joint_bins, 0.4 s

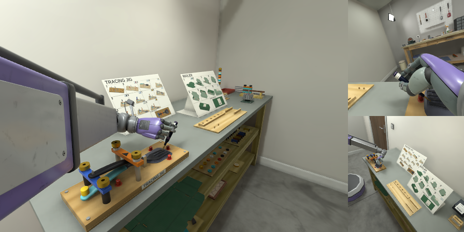R joints 53 71 312 -76 -96 169, 320 -730 100, -41 -79 -46, -91 31 29, 11, tips 15 32 122, 23 59 122, 6 56 122, -8 28 64, -17 31 56. Torso joints 704. Base. Camera 42 -193 358, 42 -85 -32, -90 -44 -1

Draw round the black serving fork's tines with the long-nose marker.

129 127 127 126 131 129 1 128 128 128 128 128 128 128 128 128 128 128 128 128 128 128 128 128 128 128
